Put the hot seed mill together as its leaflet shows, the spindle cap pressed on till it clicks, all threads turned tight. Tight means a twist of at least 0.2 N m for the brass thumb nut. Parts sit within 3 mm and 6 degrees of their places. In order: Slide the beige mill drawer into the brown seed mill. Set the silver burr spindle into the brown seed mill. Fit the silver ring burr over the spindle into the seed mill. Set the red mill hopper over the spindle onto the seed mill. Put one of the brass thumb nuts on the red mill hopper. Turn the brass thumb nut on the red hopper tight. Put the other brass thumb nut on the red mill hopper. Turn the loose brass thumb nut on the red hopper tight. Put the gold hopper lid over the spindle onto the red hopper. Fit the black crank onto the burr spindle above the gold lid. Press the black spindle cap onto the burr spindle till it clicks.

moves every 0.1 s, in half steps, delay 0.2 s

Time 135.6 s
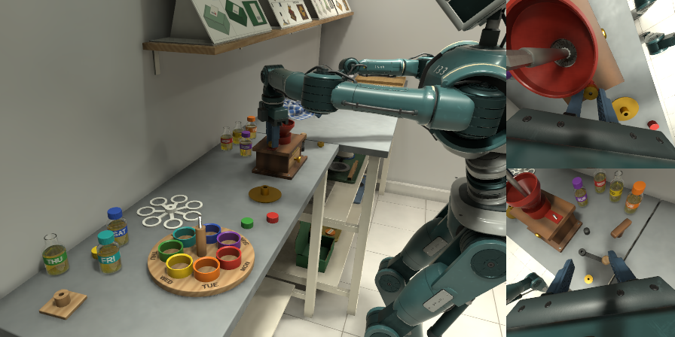C525 R552609600439575475461500592063e661569619 L514616534502600504537503407025e538556461

L498502501501456497510
L498502501500410496506
L500502500500392496500
L500498500497392495500
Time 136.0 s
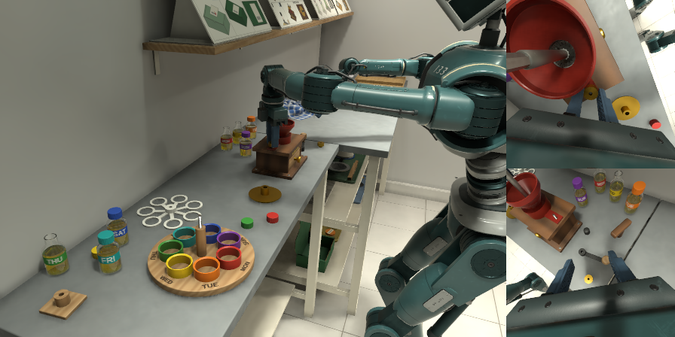C525 R552609600439575475461500592063e661569619 L514616534502600504556502417031e538556461

L500498500497392495500
L501500502497390495500
L500500500500390496500
L500500500500398496500e500490496
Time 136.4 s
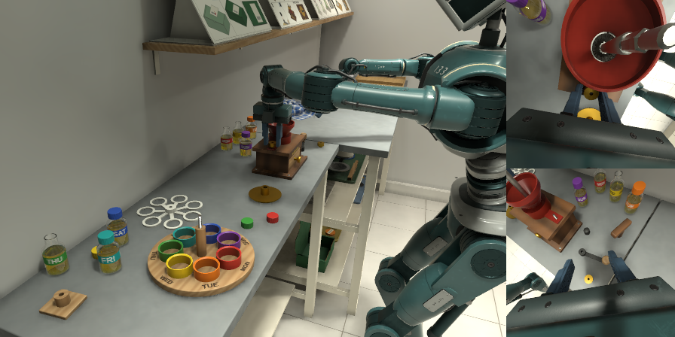C525 R552609600439575475461500592063e661569619 L514616534502600504599499485031e538555461

L500500500498436497500
L500500500499482498489
L500500500501520502500
L500500500501544502500
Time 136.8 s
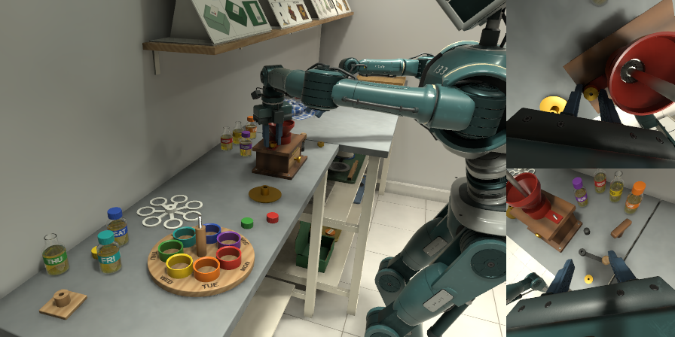C525 R552609600439575475461500592063e661569619 L514616534502600504590496543031e538554461

L500500500501554502500
L500500500502556503500
L499500498502558503492
L499500498501558502500
